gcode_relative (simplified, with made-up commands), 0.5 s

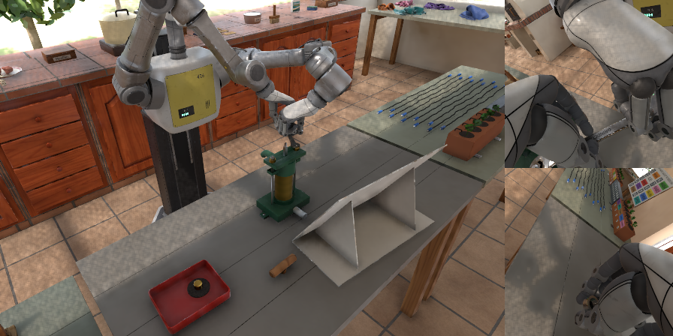R 526 114 202, 16 -5 -99, 30 95 0, 7, tips 17 39 134, 26 62 135, 6 62 136, -11 43 71. L 591 75 211, -18 7 -98, 53 85 -4, 0, tips 18 -38 123, 19 -62 125, 7 -47 80, -11 -43 71. Base. Camera 1269 -652 765, -63 53 -57, 65 76 -3

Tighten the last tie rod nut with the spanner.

T1 G91 G1 X0.0 Y0.0 Z0.0 A0.0 B0.0 C0.0 S4.7
T1 M100 (middle) 1.0 -0.6 0.2
T2 G91 G1 X0.0 Y0.0 Z0.0 A0.0 B0.0 C0.0 S0.0
T2 M100 (thumb) 1.3 -8.5 -1.7
T2 M100 (index) 1.1 2.2 -2.8
T2 M100 (middle) 0.3 0.3 -5.1
T2 M100 (ring) 0.0 -0.1 -5.3
